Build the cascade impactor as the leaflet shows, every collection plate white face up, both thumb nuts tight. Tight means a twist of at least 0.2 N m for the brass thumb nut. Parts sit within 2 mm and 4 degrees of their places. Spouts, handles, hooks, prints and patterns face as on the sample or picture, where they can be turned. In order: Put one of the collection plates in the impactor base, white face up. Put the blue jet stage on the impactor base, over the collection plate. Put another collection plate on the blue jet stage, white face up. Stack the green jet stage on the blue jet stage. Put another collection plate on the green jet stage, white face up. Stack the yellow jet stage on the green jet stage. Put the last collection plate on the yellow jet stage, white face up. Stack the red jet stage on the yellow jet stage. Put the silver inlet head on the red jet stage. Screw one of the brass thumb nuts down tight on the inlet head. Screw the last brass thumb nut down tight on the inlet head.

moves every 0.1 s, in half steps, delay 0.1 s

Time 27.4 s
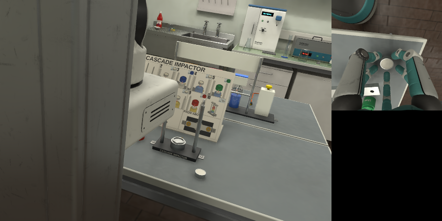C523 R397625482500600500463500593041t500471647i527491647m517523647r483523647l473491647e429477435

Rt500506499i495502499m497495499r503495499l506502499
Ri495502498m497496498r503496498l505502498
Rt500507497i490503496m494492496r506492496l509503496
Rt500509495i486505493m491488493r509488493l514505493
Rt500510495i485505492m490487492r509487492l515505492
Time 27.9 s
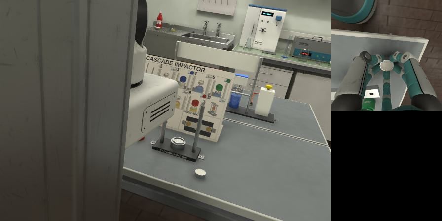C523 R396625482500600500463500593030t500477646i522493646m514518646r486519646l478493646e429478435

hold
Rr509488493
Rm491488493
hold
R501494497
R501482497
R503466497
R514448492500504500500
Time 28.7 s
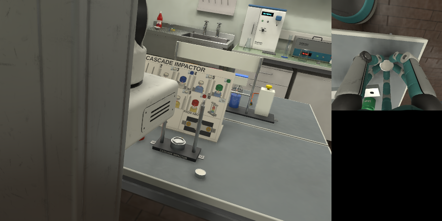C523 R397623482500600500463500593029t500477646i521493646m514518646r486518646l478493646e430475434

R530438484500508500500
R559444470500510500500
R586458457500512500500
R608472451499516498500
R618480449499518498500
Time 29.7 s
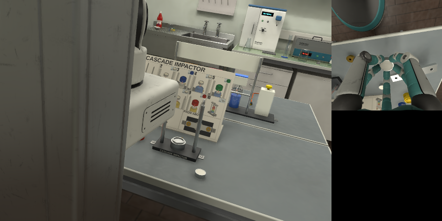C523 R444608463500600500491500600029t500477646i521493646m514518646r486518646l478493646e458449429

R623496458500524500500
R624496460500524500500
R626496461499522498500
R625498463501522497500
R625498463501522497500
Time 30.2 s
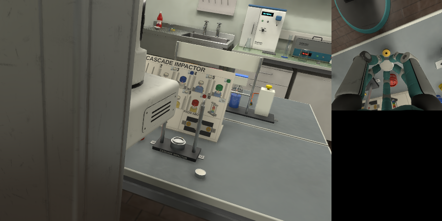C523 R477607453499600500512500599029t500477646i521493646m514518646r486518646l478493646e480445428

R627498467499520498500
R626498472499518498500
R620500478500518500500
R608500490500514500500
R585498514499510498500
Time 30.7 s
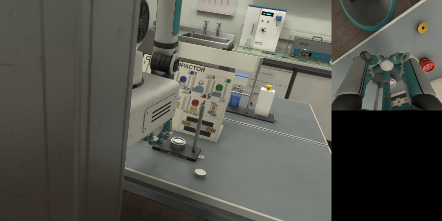C523 R510607446499600500530500595029t500477646i521493646m514518646r486518646l478493646e502446422

R562498536499508498500
R542498558
R532498569
R525498570
R525498563501500497500
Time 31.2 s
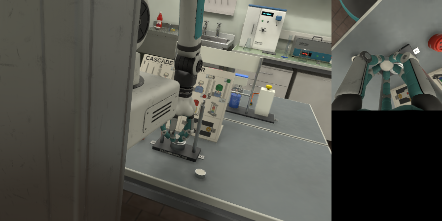C523 R523607459500600500534500594029t500477646i521493646m514518646r486518646l478493646e506450425

R519498548
R513498532
R506498515
hold
hold
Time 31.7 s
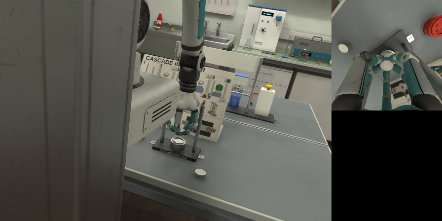C523 R527607468501600500534500594029t500477646i521493646m514518646r486518646l478493646e506453428

hold
hold
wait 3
R503508501501500502500
R504518505
R503524503
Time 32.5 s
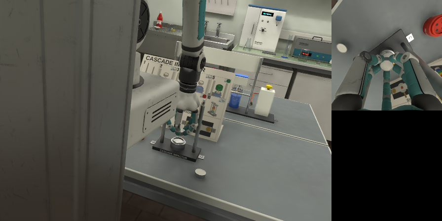C523 R527609469500600500534500594029t500477646i521493646m514518646r486518646l478493646e507455429

R501522502
R500520500
R499516498
R501512497
R501510497
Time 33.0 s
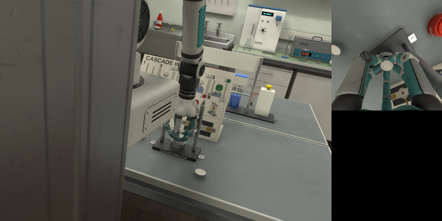C523 R527614470500600500534500594029t500477646i521493646m514518646r486518646l478493646e508459432

hold
hold
hold
R501498497500502500500t500504499i493502497m495494497r505494497l507503497
Rt500499500i499500500m500499500r500499500l501500500
Ri501500500m500501500r500501500l499500500
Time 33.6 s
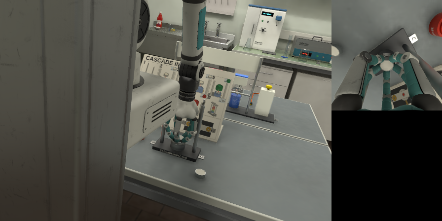C523 R527615470500600500535500594030t500477646i522493646m514518646r486519646l478493646e509460432

Rm500501500r500501500
Rt500500499i501500499m500501499r500501499l499500499
Rt500499499m501501499r499501499
Rt500495500i505498500m503504500r497504500l495498500
Rt500493501i507498500m504506500r496506500l494498500
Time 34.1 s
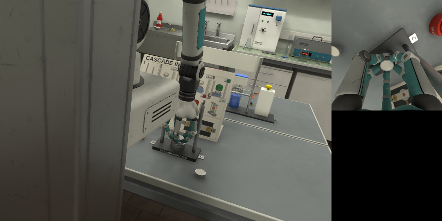C523 R527615470500600500535500594034t500475645i524492646m515520646r485520646l476492646e509460432

R499492498t500496501i504499500m502503500r498503500l496499500
R499478496t500495500i505498500m503504500r497504500l495498500
R497470486t500493500i507498500m504506500r496505500l493498500
R493472471t500490500i510497500m506508500r494508500l490497500
R482478449t500488501i511496501m507510501r493509501l489497501
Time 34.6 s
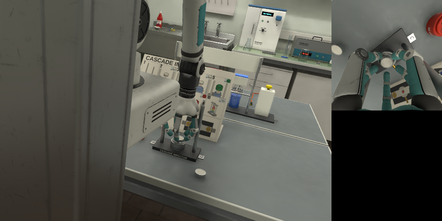C523 R527611468500600500535500594052t500466646i532490646m520527646r480527646l468489646e507455429

R472486425t500488500i512496500m507510500r493510500l488496500
R460484415t500488500i512496500m507510500r493510500l488496500
R449472421t500489500i511496500m507509500r493510500l489496500
R443462437t500493500
R443458454m503504500
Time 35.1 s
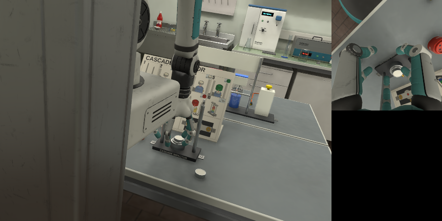C523 R517605449500600501535499594086t500448646i548484646m530541647r470541647l452484646e502444420

R454460471
R469470482i501500500
R483484490
R493492494
hold
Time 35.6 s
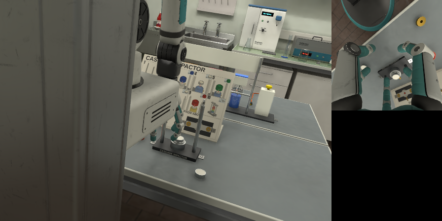C523 R507598444500600500535500594092t500446646i551483647m532543647r468543647l449483647e495438415

hold
hold
B500502500
B501509500
B503521500
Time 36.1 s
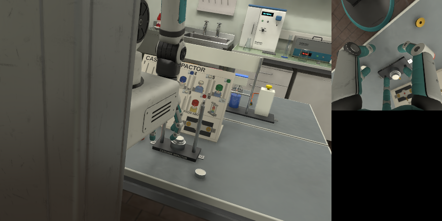C523 R507598444500600500535500594092t500446646i551483647m532543647r468543647l449483647e494438415

B504533500
R494500502 B505543500
B506552500
B507558500
B507562501
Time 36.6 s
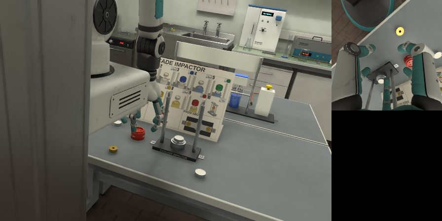C523 R487598458500600500535500594092t500446646i551483647m532543647r468543647l449483647e475438429

B507565501
B508566500
B508563500
B507559500
B506553500
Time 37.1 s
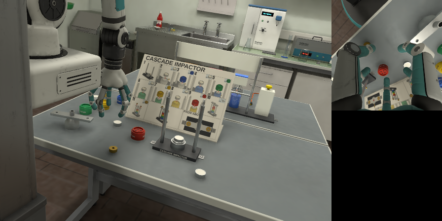C523 R458598477500600500535500594092t500446646i551483647m532543647r468543647l449483647e446438448

B505545500
B504535500
B503525500
B502513500
hold
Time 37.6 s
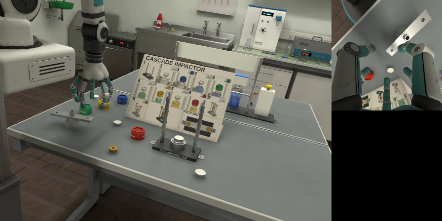C523 R443598487500600500535500594092t500446646i551483647m532543647r468543647l449483647e432438458

hold
R501500513 B500500500
R498502533
R499506558500498500500
R503510578
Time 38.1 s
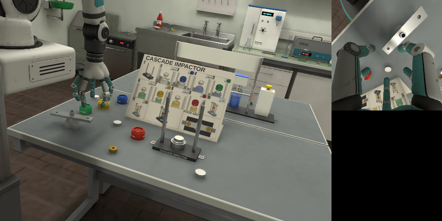C523 R444598494500600500535500594092t500446646i551483647m532543647r468543647l449483647e431440461

R505512599500498500500
R506512614
R506514620502496499500
R507514622
R509514621503496501500
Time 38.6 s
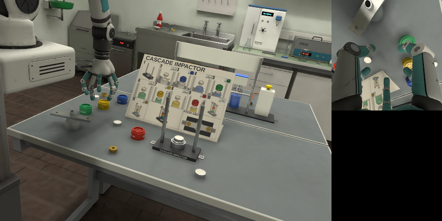C523 R445603524500600500532500595092t500446646i551483647m532543647r468543647l449483647e431452474

R511514620501496502500
R517518620500496500500
R525520617502496499500
R536522608
R549522597502498499500
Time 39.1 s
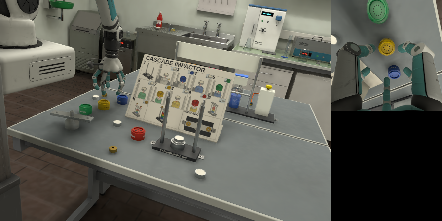C523 R451608556500600499529501596092t500446646i551483647m532543647r468543647l449483647e433472488

R555520575502498499500
R551518553
R541512533
R526506518
R514500508
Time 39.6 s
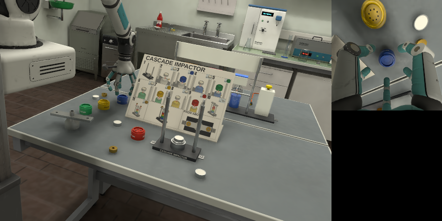C523 R462613570500600499528501596092t500446646i551483647m532543647r468544647l449483647e438488492

hold
hold
hold
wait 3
R499516498503498501500t500503500i497501500m498497500r502497500l503501500
R499532498t500507500i493502500m496494500r504494500l507502500
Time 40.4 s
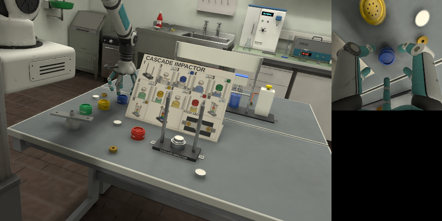C523 R462613570500600500528500596092t500446646i551483647m532543647r468543647l449483647e438489493

R499542498t500510500i490503500m494492500r506492500l510503500
R500538500t500511500i489504500m493491500r507491500l511504500
R499530498t500512500i489504500m493490500r507490500l511504500
R501516497t500512500i489504500m493490500r507490500l511504500
R500506496t500504500i495502499m497495499r503495499l505502499
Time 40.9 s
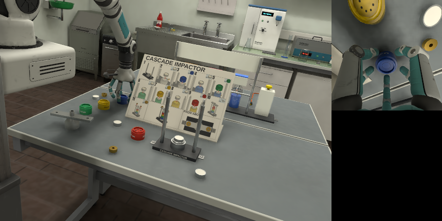C523 R462623571500600501527500596063t500461647i538488647m524532647r476532647l462488647e438497494

Rt500514495i480506492m487483492r513483492l520507492
Rt500501500i498500500m499499500r501499500l502500500
Rt500502500i497501500m498498500r502498500l503501500
Rt500512495i483506493m489486493r510486493l517506493
Rt500523489i470510483m481474483r519474483l530510483
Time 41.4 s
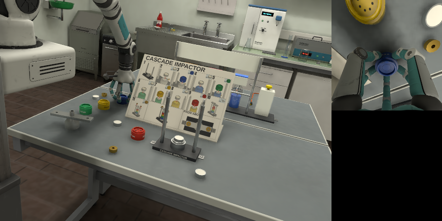C523 R462624571500600501527499596050t500467646i531490646m520526646r480527646l469490646e438497494

R501498497t500523489i469510482m481474482r519474482l531510482
Rt500520491i472509485m482476485r518476485l528509485
Rt500519491i474509486m483478485r517477485
Rt500518491m483479486r517478486l526509486
R501494497t500517492i475508487m484479487r516479487l525508487
R501482497
R499464496
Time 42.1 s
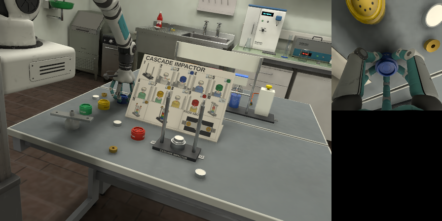C523 R462622571500600501527499596048t500468645i530490645m519526645r481526645l470490645e438496494

R491444488r517479487
R483432474
R468438446
R459450417498502501500
R468462392
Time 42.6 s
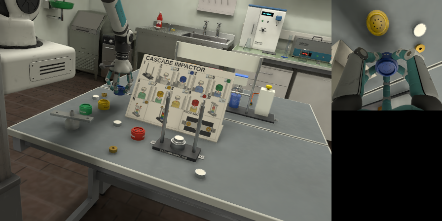C523 R456608560500600501528499596048t500468645i530490645m519525645r481526645l470490645e435475488

R486472377
R504482369500502500500
R520488370
R530492370
R536494372498502501500
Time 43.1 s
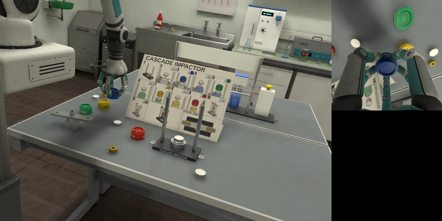C523 R458604527500600501529499596048t500468645i530490645m519525645r481526645l470490645e437455475

R540496372
R543498375i475509488m483480487l525509487
R548500376498502501500
R550500377
R556500379499502498500
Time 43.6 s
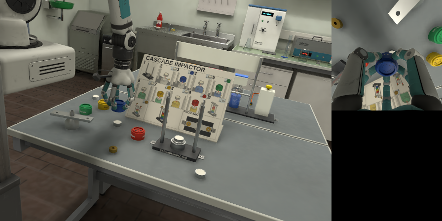C523 R469604494499600501531499595048t500468645i530490645m519526645r481526645l470490645e447447461

R559502382499502498500
R565502386
R573502390498502501500
R581502395
R590502402499502498500
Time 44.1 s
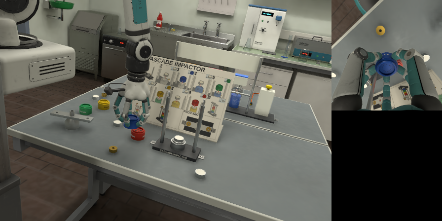C523 R487604464499600501532499595048t500468645i530490645m519526645r481526645l470490645e461445444

R600502416499502498500
R604502427
R602500447497502499500
R593500468
R574500501
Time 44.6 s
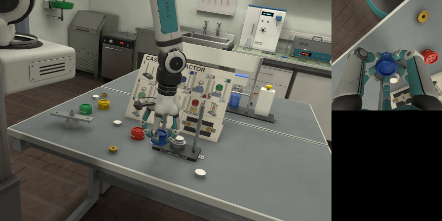C523 R514605447499600501534500594048t500468645i530490645m519526645r481526645l470490645e473450432

R554500528
R538498554
R529498568t500516493i476509487r517480487
R524498572
R521496565
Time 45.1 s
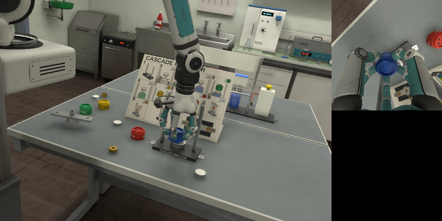C523 R525605461500600500534500594048t500468645i530490645m519526645r481526645l470490645e476456439

R515496550
R511498532
R504498516
hold
hold
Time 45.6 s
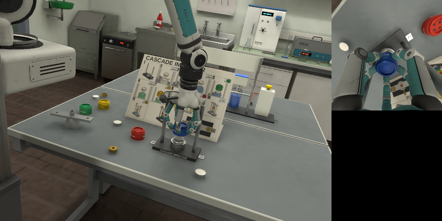C523 R527605469500600500534500594048t500468645i530490645m519526645r481526645l470490645e476458443

hold
hold
hold
R497498499
R495498498
hold
R497498499
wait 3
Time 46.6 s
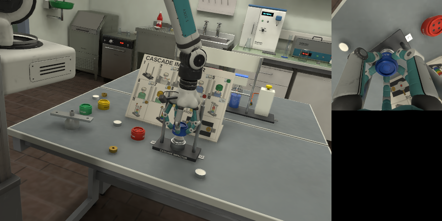C523 R527605469500600500534500594048t500468645i530490645m519526645r481526645l470490645e476458443

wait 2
R501508502
R501520504m482481487l524509487
R501528504
R501528502
R500524500
R499516498
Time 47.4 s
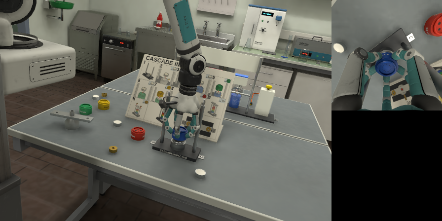C523 R528611470500600500534500594048t500468645i530491645m519526645r481526645l469490645e479463445

R497512499
R497508499
R497504499
hold
hold
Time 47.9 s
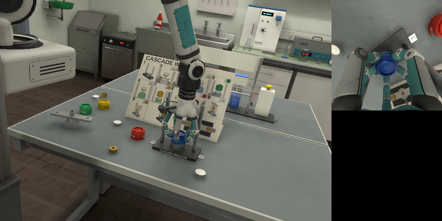C523 R527614470500600500534500594048t500468645i530491645m519526645r481526645l469490645e480465445

Rt500508497i487505495m491489495r510489495l513505495
R499500498500498500500t500500501i499500500m500499500r500499500l501500500
Rt500499500i501500500m500501500r500501500l499500500
hold
Rt500499499m500500499r500500499
Ri501500500m500501500r500501500l499500500
Rt500495500i505498500m503504500r497504500l495498500
Rt500493501i508497501m505507501r495506501l492497501
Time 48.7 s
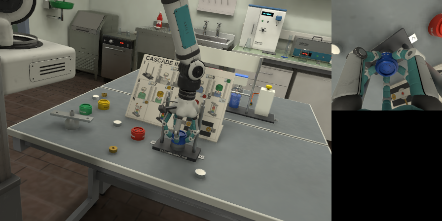C523 R528614470500600500533500594053t500466645i533490646m520528645r479528646l467490646e480465445

Rt500497501i503498501m502503501r498503501l497499501
R497486499t500496501i504498501m502503501r498503501l496499501
R497470499t500495500i504498500m503504500r498504500l496498500
R494460490
R490460476m502503500r498503500
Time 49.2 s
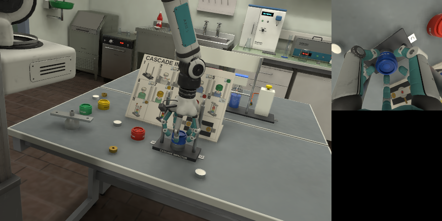C523 R527611469500600500533500594068t500458646i540487647m525534646r475534647l460487647e478461444

R484468453i502500500
R474482429l499500500
R468494414
R472498412
R491504422
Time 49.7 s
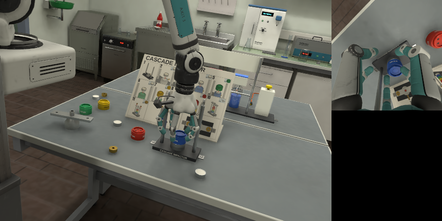C523 R522605453500600501533500594073t500456646i542486646m526536646r474536647l458486646e475453434

R517512435
R552522447
R580530453
R586532462
R576528470499502498500
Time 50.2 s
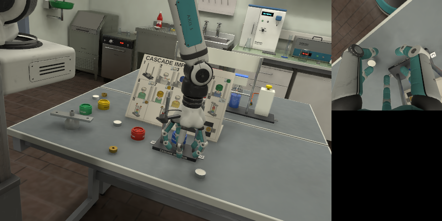C523 R533611438499600501533500594073t500455646i542487646m526536646r474536647l458486646e484462426

R555518481
R533510487
R517504493
hold
hold
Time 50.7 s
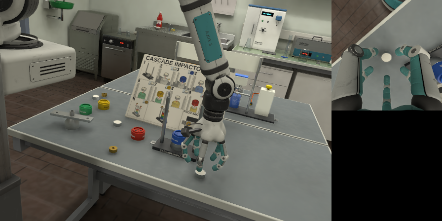C523 R545615434500600500534500594073t500456646i542487646m526536646r474536647l458486646e489468424

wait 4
R498498501
hold
hold
R497512499r500499500
R497528499t500503500i496501500m498497500r502497500l504501500
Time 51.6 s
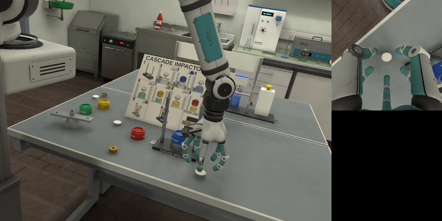C523 R545615434500600500534500594073t500456646i542487646m526536646r474536647l458486646e489469424

R498538501t500507500i493502500m496494500r504494500l507502500
R498538501t500510500i490503500m494491500r506492500l510503500
R497530499t500511500i489503500m493490500r507491500l511504500
R497518499t500511500i489503500m493490500r507490500l511504500
R497506499t500511500i489504500m493491500r507490500l511504500
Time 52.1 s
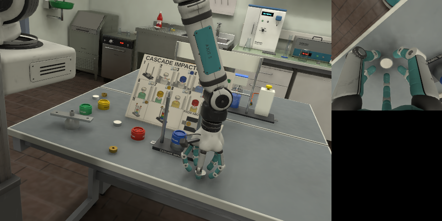C523 R545625434500600500534500594051t500467646i532489647m520527647r480527647l468489647e492476425

Rt500501500i498501499m499498499r501498499l502501499
Rt500504498i493502497m495494497r504494497l507502497
Rt500501500i498500500m499498500r501498500l502501500
Rt500503501i497501501m498498501r502498501l503501501
Rm499499502r501499502
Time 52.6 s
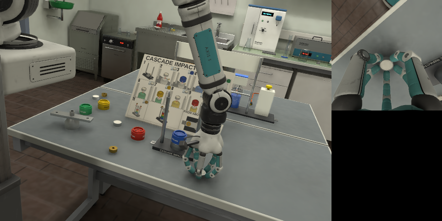C523 R545625434500600500534500594034t500474646i524492646m514520646r485520646l476492646e492476425

Rt500503501i497501501m499498501l503501501
Rt500503499i495502498m497496498r503496498l505501498
Rt500507496i490503494m494491494r507491494l510503494
Rt500508495i488504493m492489493r508489493l512504493
R497496499t500507496i490503494m494492494r506492494l510503494
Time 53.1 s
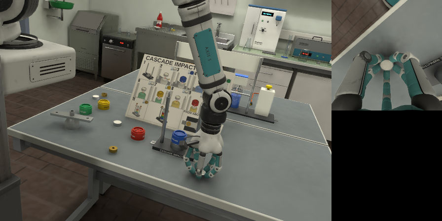C523 R545625434500600500534500594029t500476646i522493646m513518646r487518646l478493646e492476425

R497484499t500508496i488504494m493491494r507491494l512504494
R496468500m493490494r507490494
R490448502
R478434504
R451430513
